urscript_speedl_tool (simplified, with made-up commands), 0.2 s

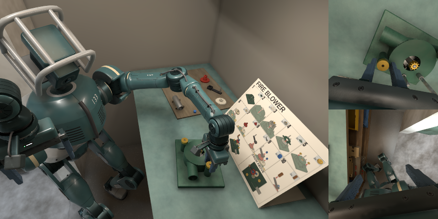R -290 430 273, 0 100 0, -81 0 -59, 110. L 176 648 417, -1 100 0, -22 0 97, 35. Base. Camera 733, 0 67 75, 100 -1 0

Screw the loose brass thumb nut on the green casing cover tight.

right: speedl(in_tool([0.000, 0.000, 0.000, 0.00, 0.00, 0.00]), a=5)
right: rq_move(0)
left: speedl(in_tool([0.000, 0.000, 0.002, 0.00, -0.02, -2.08]), a=5)
left: rq_move(174)
set_base([0.000, 0.000, 0.00])
